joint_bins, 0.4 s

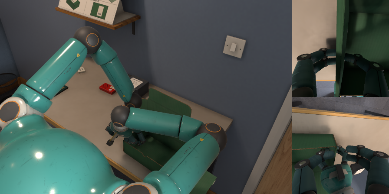R joints 107 30 -77 120 60 -78 16, 382 115 103, 30 32 -90, -21 94 27, 25, tips 0 -21 129, 12 20 131, -12 20 130. L joints 144 34 -145 109 -56 28 -27, 452 109 20, 0 0 -100, -1 -100 0, 12, tips 0 16 130, 12 -13 129, -12 -13 129. Torso joints 406. Base. Camera -128 -407 871, 63 49 -61, 63 -78 2

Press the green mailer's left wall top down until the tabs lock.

125 114 123 103 123 136 118 50 128 128 128 128 128 128 128 128 128 128 128 128 128 128 128 128 0 128 128 128 128 128 128 128 128 128 128 128 128 128
